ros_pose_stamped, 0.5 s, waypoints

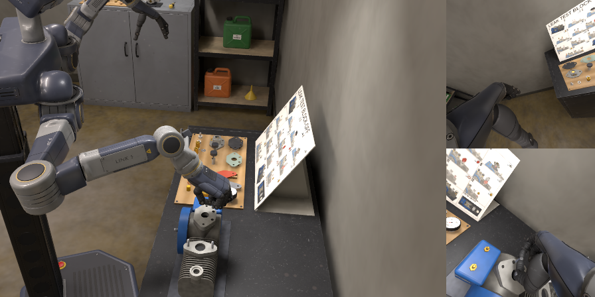R 433 -498 152, 0 0 -100, 92 -39 0, 0, tips 17 36 106, 19 54 108, 6 45 64, -10 42 58, -22 41 52. L 422 298 359, 0 0 -100, -100 0 0, 96, tips 15 12 123, 21 -106 124, 4 -106 125, -13 -107 122, -28 -104 102. Base. Camera 155 -1294 887, 29 79 -55, 95 -32 4
right_pose: {position: {x: 0.4328, y: -0.4979, z: 0.1516}, orientation: {x: 0.834, y: 0.552, z: 0.002, w: 0.000}}
right_gripper: {position: 0.0000}
right_thumb: {thumb_x: 0.0173, thumb_y: 0.0359, thumb_z: 0.1061}
right_index: {index_x: 0.0192, index_y: 0.0544, index_z: 0.1082}
right_middle: {middle_x: 0.0063, middle_y: 0.0446, middle_z: 0.0642}
right_ring: {ring_x: -0.0097, ring_y: 0.0416, ring_z: 0.0577}
right_little: {little_x: -0.0217, little_y: 0.0409, little_z: 0.0520}
left_pose: {position: {x: 0.4217, y: 0.2981, z: 0.3594}, orientation: {x: 0.707, y: -0.707, z: -0.001, w: 0.000}}
left_gripper: {position: 0.0960}
left_thumb: {thumb_x: 0.0151, thumb_y: 0.0120, thumb_z: 0.1231}
left_index: {index_x: 0.0211, index_y: -0.1057, index_z: 0.1242}
left_middle: {middle_x: 0.0040, middle_y: -0.1062, middle_z: 0.1253}
left_ring: {ring_x: -0.0125, ring_y: -0.1069, ring_z: 0.1215}
left_little: {little_x: -0.0281, little_y: -0.1044, little_z: 0.1022}
base: {forward: 0.0000, left: 0.0000, turn_left: 0.000}

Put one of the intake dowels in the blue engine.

right_pose: {position: {x: 0.4345, y: -0.4981, z: 0.1419}, orientation: {x: 0.833, y: 0.552, z: 0.024, w: 0.021}}
right_thumb: {thumb_x: 0.0175, thumb_y: 0.0394, thumb_z: 0.1047}
right_index: {index_x: 0.0197, index_y: 0.0507, index_z: 0.1067}
right_middle: {middle_x: 0.0063, middle_y: 0.0448, middle_z: 0.0648}
right_ring: {ring_x: -0.0098, ring_y: 0.0417, ring_z: 0.0577}
right_little: {little_x: -0.0213, little_y: 0.0411, little_z: 0.0527}
left_pose: {position: {x: 0.4220, y: 0.2980, z: 0.3593}, orientation: {x: 0.707, y: -0.707, z: -0.001, w: 0.000}}
base: {forward: 0.0000, left: 0.0002, turn_left: 0.000}
